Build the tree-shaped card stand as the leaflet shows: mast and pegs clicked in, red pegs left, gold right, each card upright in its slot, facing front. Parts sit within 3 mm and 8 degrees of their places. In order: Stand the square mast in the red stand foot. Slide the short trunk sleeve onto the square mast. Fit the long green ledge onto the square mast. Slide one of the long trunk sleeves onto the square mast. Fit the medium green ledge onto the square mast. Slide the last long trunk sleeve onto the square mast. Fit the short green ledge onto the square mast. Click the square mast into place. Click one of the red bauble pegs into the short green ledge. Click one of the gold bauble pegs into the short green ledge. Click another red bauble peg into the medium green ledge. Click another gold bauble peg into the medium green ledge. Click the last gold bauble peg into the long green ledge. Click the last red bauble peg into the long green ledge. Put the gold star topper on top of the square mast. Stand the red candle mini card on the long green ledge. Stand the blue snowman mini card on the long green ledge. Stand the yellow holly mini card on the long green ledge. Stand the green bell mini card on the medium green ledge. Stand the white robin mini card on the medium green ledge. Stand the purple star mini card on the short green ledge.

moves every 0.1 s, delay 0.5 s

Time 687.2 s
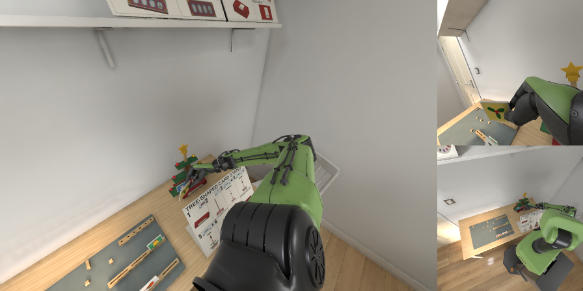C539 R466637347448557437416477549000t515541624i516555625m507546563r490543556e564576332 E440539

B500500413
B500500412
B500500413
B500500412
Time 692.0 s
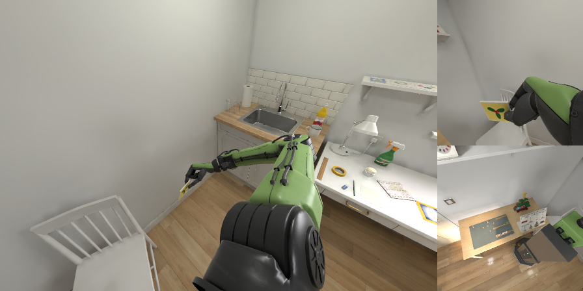C539 R466637347448557437416477549000t515541624i516555625m507546563r490543556e560575334 E440539

B500500519
B500500525
R498500500 B500500530
B500500535
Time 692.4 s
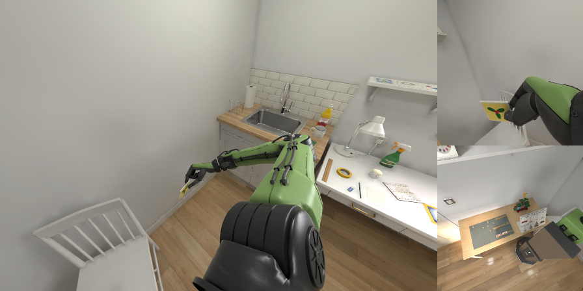C539 R466636347448557437416477548000t515541624i516555625m507546563r490543556e561575334 E440539

B500500540
B500500546
R499500499 B500500550
B500500555
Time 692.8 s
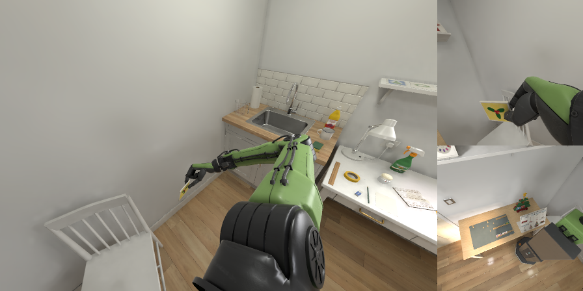C539 R466636347448557437416477549000t515541624i516555625m507546563r490543556e560575335 E440539

B500500559
R500499499 B500500563
B500500568
B500500571
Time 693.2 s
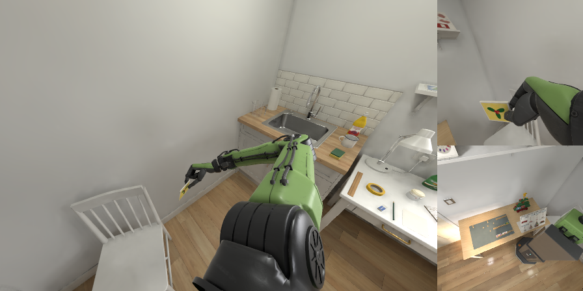C539 R465636347448557437416477549000t515541624i516555625m507546563r490543556e558575335 E440539

B500500575
B500500577
B500500579
B500500581
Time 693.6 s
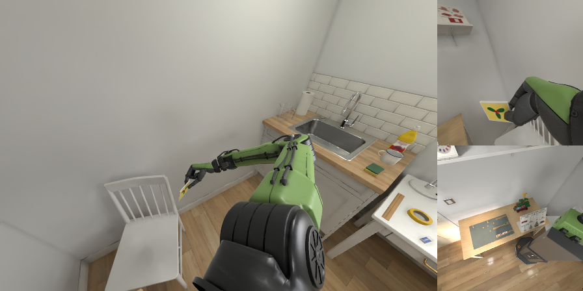C539 R465636346448557437416477548000t515541624i516555625m507546563r490543556e557575336 E440539

B500500583
R499499499 B500500585
B500500586
B500500586
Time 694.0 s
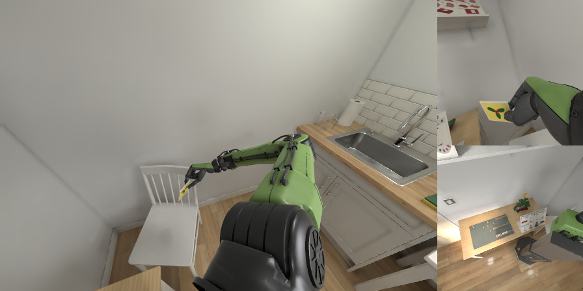C539 R465636346448557437416477548000t515541624i516555625m507546563r490543556e557575336 E440539

Rt502508497i501493498 B500500586
B500500586
B500500585
B500500584
